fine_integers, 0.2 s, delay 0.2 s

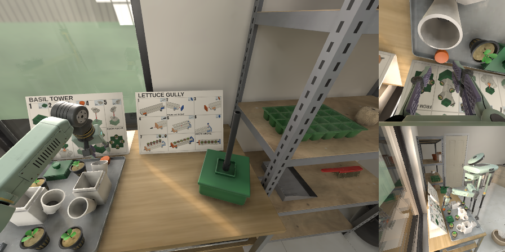R 809 188 890, 34 1 -94, -3 100 0, 47. Base. Head -18 36. Camera 239 -27 1363, 77 -25 -59, -31 -95 0
80876,18836,89011,-389,27905,14,4726,0,0,0,-3183,6282

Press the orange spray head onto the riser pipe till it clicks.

80796,18653,83890,-386,27904,11,4727,-17,0,0,-3180,6282
